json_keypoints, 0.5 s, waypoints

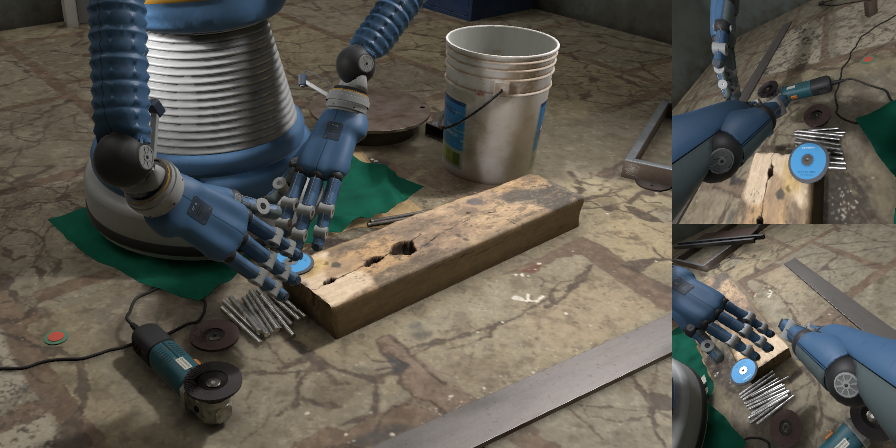R 544 -293 270, -66 22 -72, 64 67 -37, 44, tips 93 165 118, 47 229 154, 8 241 167, -31 231 155. L 471 9 192, -6 6 -100, -53 84 8, 45, tips 93 -165 118, 47 -229 154, 8 -244 162, -31 -231 155. Camera 1627 -858 976, -68 54 -49, 61 79 1
{"right": {"points": [623.3, -320.0, 356.8, 524.1, -314.5, 282.2, 564.9, -271.6, 258.4], "thumb": [92.5, 165.4, 118.4], "index": [46.9, 229.0, 154.1], "middle": [7.6, 241.4, 167.3], "ring": [-30.8, 231.4, 155.2]}, "left": {"points": [479.0, 1.7, 311.6, 454.0, 36.3, 194.8, 488.6, -18.9, 189.3], "thumb": [92.7, -165.5, 118.2], "index": [46.9, -229.1, 153.9], "middle": [7.8, -244.5, 162.0], "ring": [-30.5, -231.1, 155.1]}}

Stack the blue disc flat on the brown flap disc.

{"right": {"points": [626.7, -356.9, 364.6, 534.1, -292.0, 313.1, 586.9, -272.7, 282.5], "thumb": [92.2, 165.2, 118.2], "index": [47.0, 229.1, 154.0], "middle": [7.6, 245.4, 162.3], "ring": [-30.6, 231.0, 154.8]}, "left": {"points": [475.9, -42.2, 290.7, 455.8, -16.6, 170.7, 495.9, -67.9, 170.7], "thumb": [92.3, -165.7, 118.1], "middle": [7.8, -245.1, 162.2], "ring": [-30.7, -231.7, 155.2]}}
